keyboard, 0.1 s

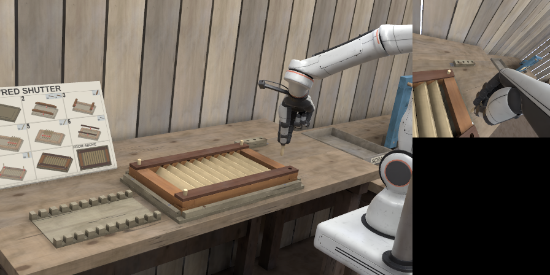R 330 576 1721, -1 100 2, 24 -2 97, 0, tips 22 57 176, 33 75 178, 9 80 177, -14 60 80, -31 60 72. Base. Camera 725, 4 33 94, 99 -11 0

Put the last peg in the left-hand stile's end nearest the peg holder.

> d6 f1 s15 e2
